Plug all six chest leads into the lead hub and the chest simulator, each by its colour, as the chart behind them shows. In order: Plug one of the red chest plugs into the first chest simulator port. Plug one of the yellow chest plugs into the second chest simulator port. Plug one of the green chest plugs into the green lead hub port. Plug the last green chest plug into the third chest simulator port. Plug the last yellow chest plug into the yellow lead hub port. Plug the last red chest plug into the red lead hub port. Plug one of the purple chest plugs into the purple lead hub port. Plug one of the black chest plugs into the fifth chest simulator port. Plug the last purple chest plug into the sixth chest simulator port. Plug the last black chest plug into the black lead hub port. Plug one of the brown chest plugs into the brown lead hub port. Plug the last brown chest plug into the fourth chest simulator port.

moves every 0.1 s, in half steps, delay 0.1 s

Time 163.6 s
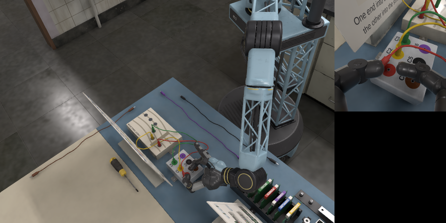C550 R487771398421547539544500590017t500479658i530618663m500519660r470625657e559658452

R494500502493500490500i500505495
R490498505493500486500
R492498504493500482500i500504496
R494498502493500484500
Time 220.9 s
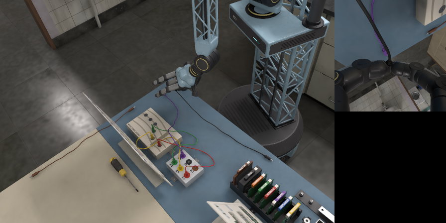C550 R477758502444579522418451470004t500484658i530595676m500511660r470599675e524591514

R470476476469514512500e492486533
R471482478467512510500
R471486478467512510500
R472490476466512508500
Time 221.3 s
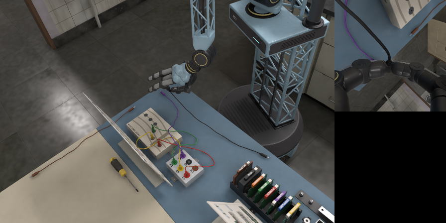C550 R470754497438578510421439492004t500484658i530595676m500511660r470599675e523588520

R470492476464512506500
R471496478464512504500
R471496478464510504500
R473496478464510502500
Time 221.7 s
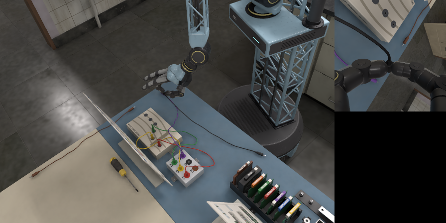C550 R463752491435576495425437519004t500484658i530595676m500511660r470599675e516589528

R475498480462510500500
R475498482462510500500
R475498480464510500500
R475498480464510498500
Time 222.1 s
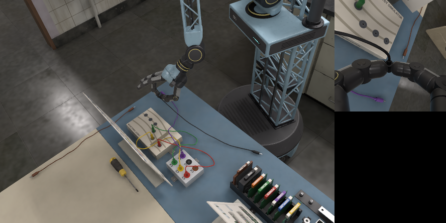C550 R458752486434573482427443539004t500484658i530595676m500511660r470599675e510591535

R475500480464510496500
R475500482464512496500
R477504481464512496500
R477508483464512494500
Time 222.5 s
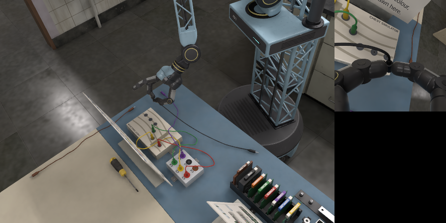C550 R453751481433568470431458559004t500484658i530595676m500511660r470599675e501596545

R477512485464512494500
R479518485466512494500e438562562
R479524483466512494500e438572560
R479530485466512494500
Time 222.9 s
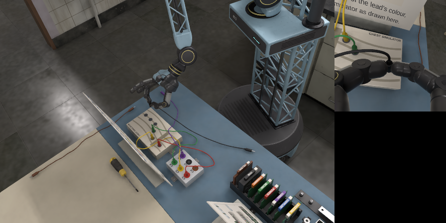C550 R448754477433563460436478574004t500484658i530595676m500511660r470599675e490606557

R483538487468512494500
R485538489472510494500
R488538493478508495500
R494526496486506497500
